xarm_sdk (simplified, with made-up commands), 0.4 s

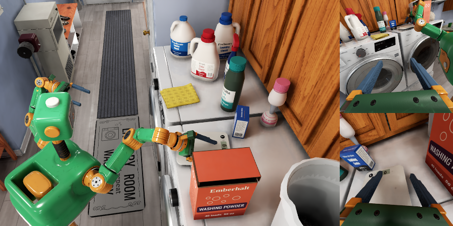R 381 -503 1431, 55 -66 -51, -83 -45 -33, 80. L 327 212 1379, 33 -92 -21, -94 -32 -10, 80. Camera -193 -738 2240, 56 43 -70, 60 -80 -1
right.set_servo_cartesian([380.8, -503.2, 1430.6, -147.0, -52.9, -89.1])
right.set_gripper_position(850)
left.set_servo_cartesian([326.7, 212.2, 1378.6, -155.6, -76.5, -95.0])
left.set_gripper_position(850)

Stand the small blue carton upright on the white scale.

right.set_servo_cartesian([389.0, -490.6, 1411.5, -147.5, -53.2, -87.9])
left.set_servo_cartesian([327.0, 212.2, 1378.6, -155.3, -76.5, -95.2])
